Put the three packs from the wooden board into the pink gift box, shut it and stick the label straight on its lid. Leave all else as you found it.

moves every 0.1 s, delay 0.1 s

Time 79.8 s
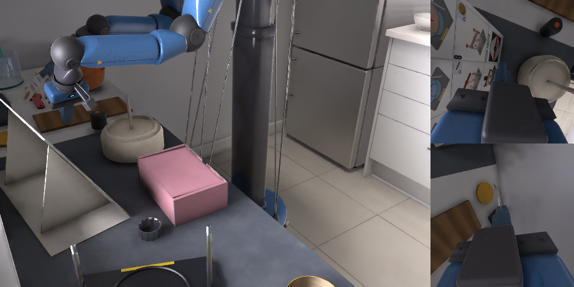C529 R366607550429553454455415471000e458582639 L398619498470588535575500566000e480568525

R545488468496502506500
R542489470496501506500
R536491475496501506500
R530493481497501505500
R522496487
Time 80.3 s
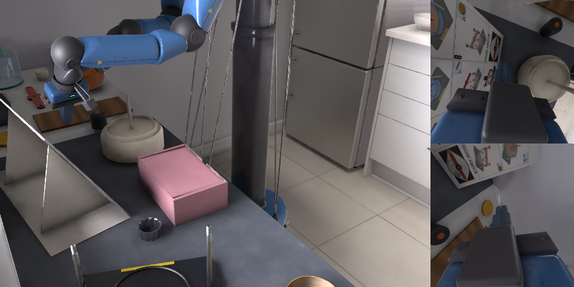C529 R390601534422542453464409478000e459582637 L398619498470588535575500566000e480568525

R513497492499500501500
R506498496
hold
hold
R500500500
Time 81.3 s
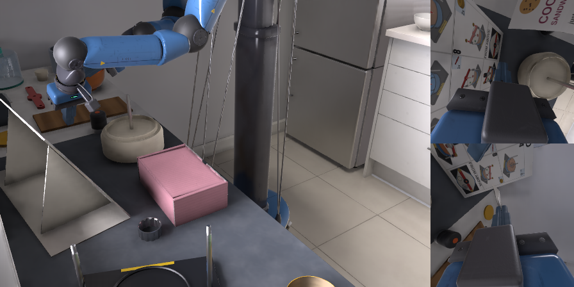C529 R400600527421539453467408480000e462582634 L401619496470589535575500566000e483568523

B489526501
B488531501
B486535500
B485537500
B484540500
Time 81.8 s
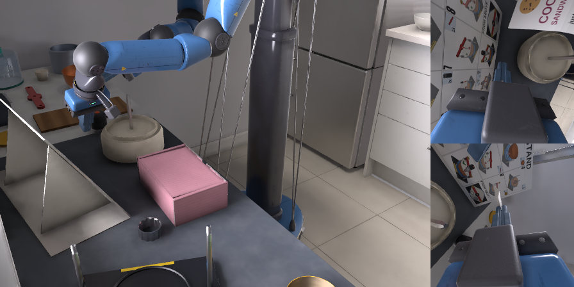C529 R415600517421539453467408480000e476582624 L416619485470589535575500566000e497568513

B483543500
B481546500
B481546501
B481547501
B481548500
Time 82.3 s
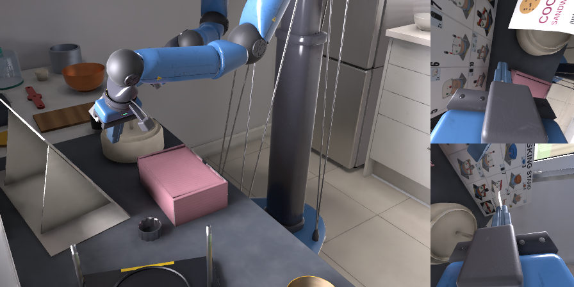C529 R437600501421539453467408480000e497582609 L438619470469588535575500566000e518568498

B481548500
B481546501
B482545501
B482543500
B483541500
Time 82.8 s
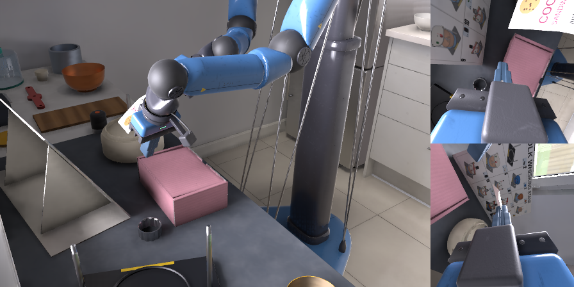C529 R460599484421539453467408480000e520582592 L461619453469588535575500566000e541568481

B485538500
B486535500
B487531500
B489527501
B492522501
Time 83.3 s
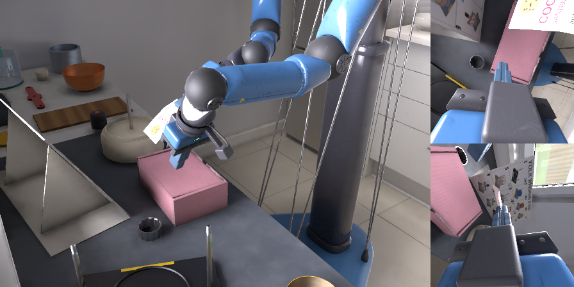C529 R478600472421539453467408480000e538582579 L478619441469588535575500566000e559568469

B493517500
B495512500
B497508500
hold
hold
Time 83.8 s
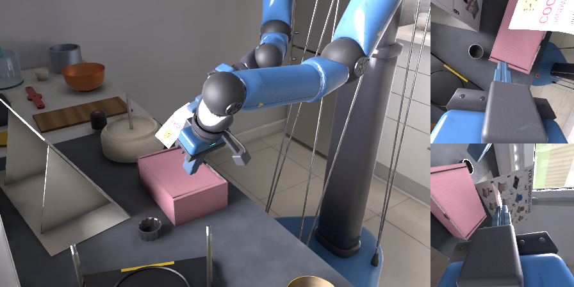C529 R484599467421539453467408480000e545582574 L485619436469588535575500566000e567568463

R499501501
R499506501
R498512500 L500500501
R497522499 L498500503
R496530499 L495501507
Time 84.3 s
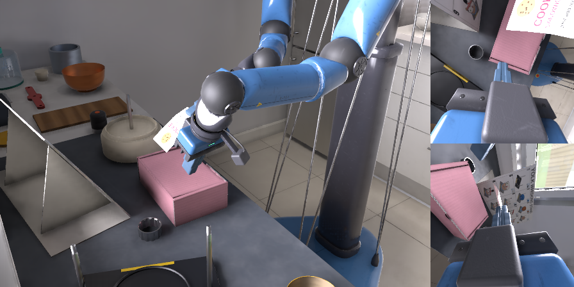C529 R483604467421539453467408480000e545582574 L484619437469588535575500566000e567568463

R495534500 L489503514
R495533500 L484505521
R498527500 L481506525500501500500
R500520501 L480506527
R503516501 L482508525
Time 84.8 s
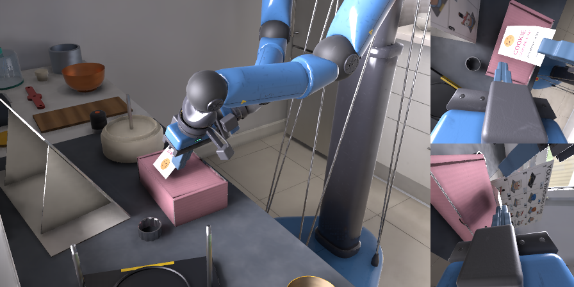C529 R481620467421539453467408480000e545581572 L476622447470589535575499566000e564568466

R504513502 L486510522500500501500
R505512502 L489512518
R505512503 L492514515
R504512503 L494515512
R504512503 L495515510
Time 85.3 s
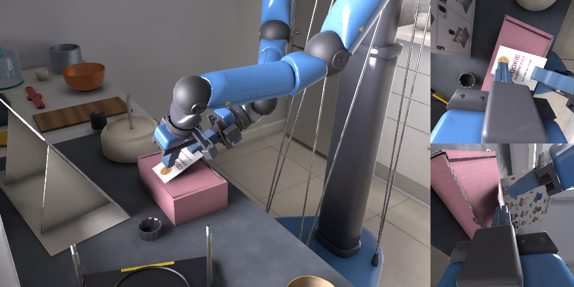C529 R483628468421539453467408480000e545581571 L469629457469588535576500566000e560567470

R503511502 L497513508
R502510501 L498512506
R502507501 L499510503
R502504501 L499507501
L500505501
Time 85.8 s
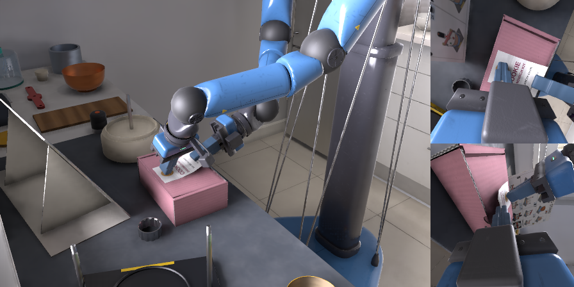C529 R484633469421538453467408480000e545581570 L468635460469588536576500566000e558566471

R501501500 L500506501
hold
hold
hold
R501499500500500500513
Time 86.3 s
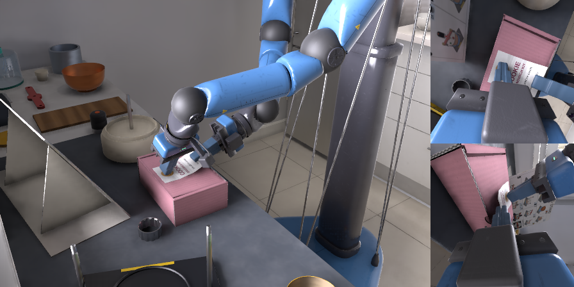C529 R484633469421538453467408480000e545581570 L468635461469588535575500566000e557565471

R501498500
R501498500
R500498501
R501499502
R504500503
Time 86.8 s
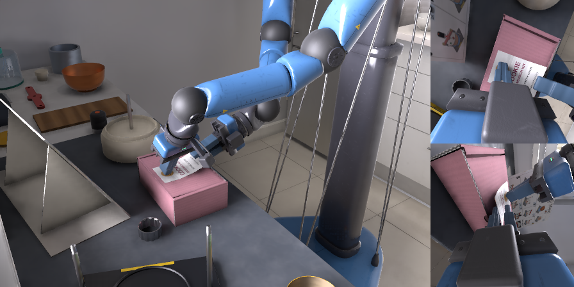C529 R485632470421538453467408480013e545581570 L468635461469588535575500566000e557565471

R508500504
R511500506
R512499508
R512496508500500500487
R508492505500500499500
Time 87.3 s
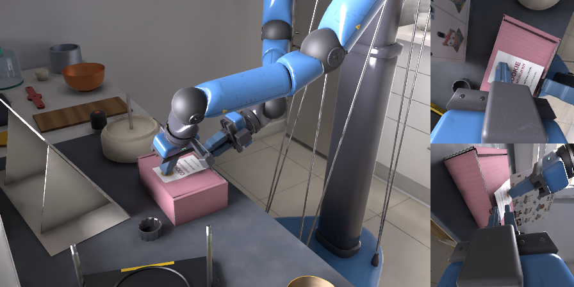C529 R491632473421538453467408480013e546582575 L468635461469588535575500566000e557565471

R503490501
R494491496501500498500
R486493491503500496500
R479498487504500494500
R476502485504500494500
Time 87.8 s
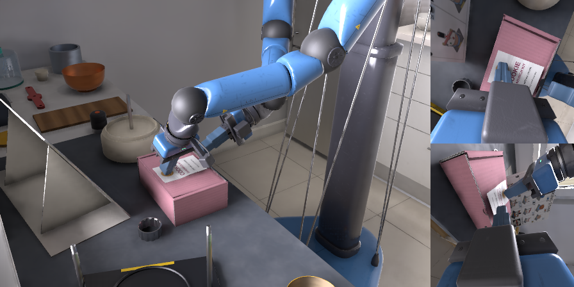C529 R489627471423543454463410477000e546582576 L468635461469588535575501566000e557565471

R475505485503500494500
R477507487503500494500
R481509489502500496500
R485512491501500498500
R490513494
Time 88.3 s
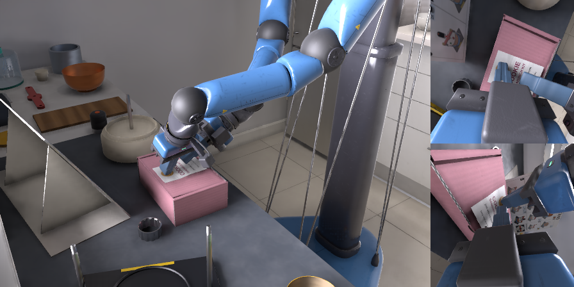C529 R477631464427553456455415473000e542580565 L468635461469588535575500566000e557565471

R494511497
R498508499
R499505500
R500504500
hold
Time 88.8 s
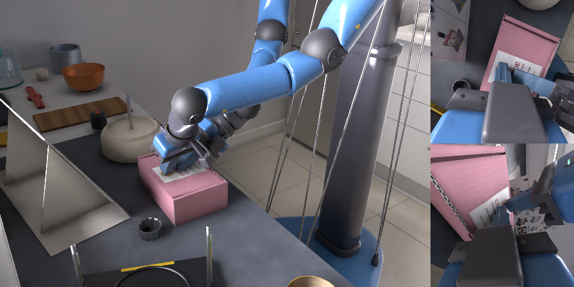C529 R475635463427552456455415473000e540579561 L468635460469588535575501566000e557565471

hold
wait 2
R502502501
R504502502
R507502504
R510502506
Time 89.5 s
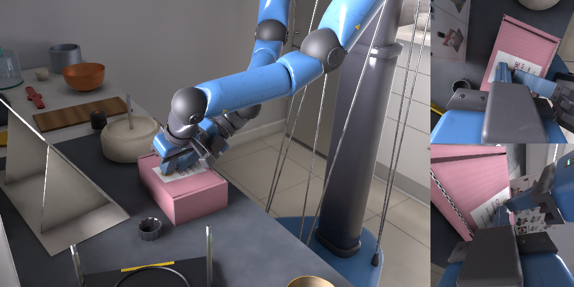C529 R476635463427552456455415473000e541579561 L468635460469588535575500566000e557565471

R512502507
R511501507
R511501507
R511501507
R511501506
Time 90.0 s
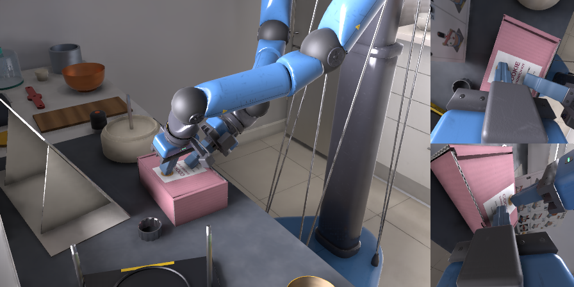C529 R482635467427553456455415473000e543581567 L468635461469588535575500566000e557565471

R510501506
R509501506
R507501504
R505501503
R503501502
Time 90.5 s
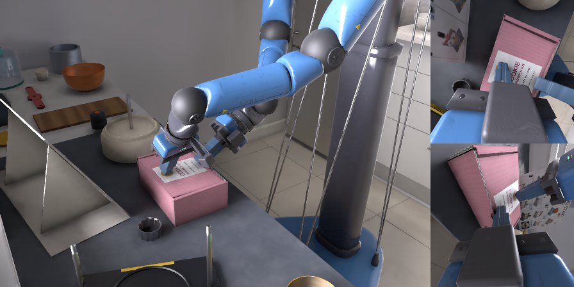C529 R487635470427553456455415473000e545581571 L468635461469588535575501566000e557565471

hold
hold
hold
R499498500 L500502501
R499495500 L501499501
R499491501 L503493500
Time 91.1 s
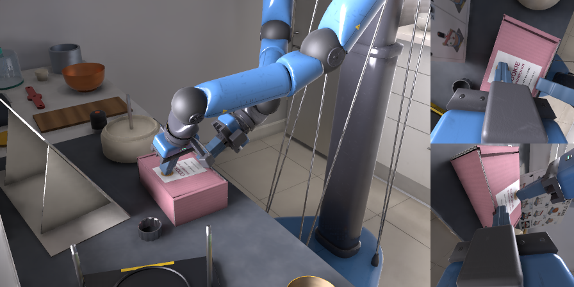C529 R488635471427553456455415473000e545581572 L468635461469588535575500566000e557565471

R500487504500500500540 L506485497500499500540
R500482510500500500540 L512479494500497500540
R500479516500500500540 L518476492500495500540
R499477522500500500540 L525475489500493500540
R498476528500500500540 L530475485500492500540
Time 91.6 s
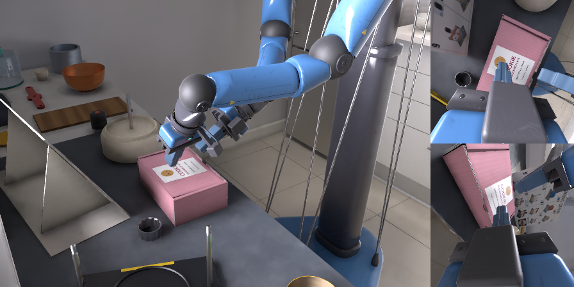C529 R488627475428553456454415473000e546582578 L473627458468588534573500569000e564570472

R498476531500500501537 L532475484500491500540
R498477531 L532475484501491500540
R497480528 L529478486501492499537
R498483523 L525482488500493499500
R499488516 L518487491500495500500
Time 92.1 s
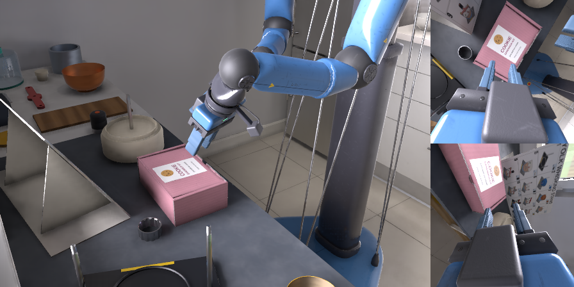C529 R487615491428553456455415472048e550581594 L489613450462588528560500580039e578576475

R499493509 L511492494
R499496504 L505496497500499499500
hold
hold
hold
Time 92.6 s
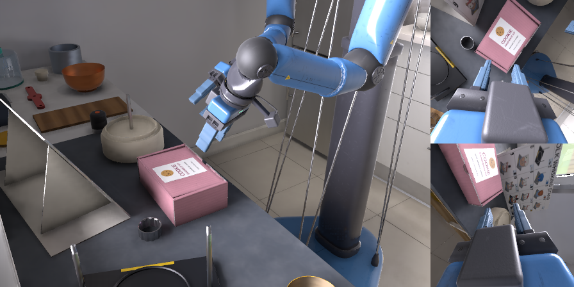C529 R486611496427553456455415472048e552580598 L495609448461588526556500583048e582577475

hold
hold
hold
hold
hold
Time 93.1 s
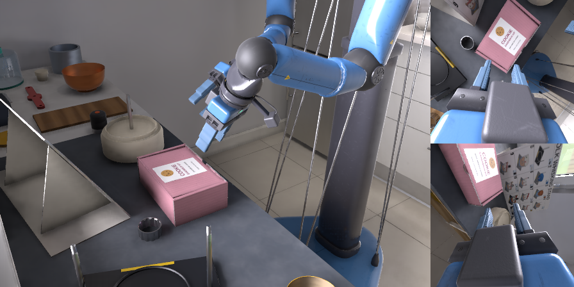C529 R486611496427553456455415473048e552580598 L495609448461588526556500583048e582577475

hold
hold
hold
hold
hold
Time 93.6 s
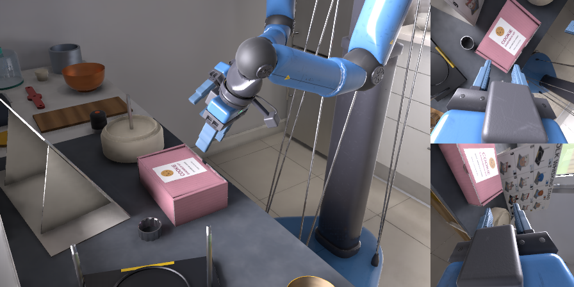C529 R486611496427553456455415473048e552580598 L495609448461588526556500583048e582577475

done
